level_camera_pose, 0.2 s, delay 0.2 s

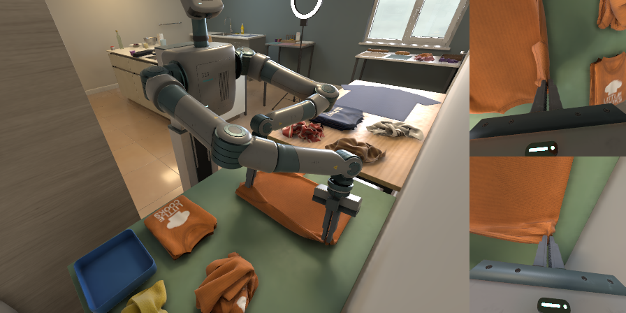R 282 636 432, -10 96 -27, 75 -11 -66, 5. L 38 618 682, -20 96 -21, -67 -29 -69, 6. Base. Camera 699, -2 57 82, 100 4 0
R570659358490596473575489434005 L509655421480596479433471431006 B500500500

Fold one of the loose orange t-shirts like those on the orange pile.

R575660363487592463576485437006 L517656428472592472436461434007
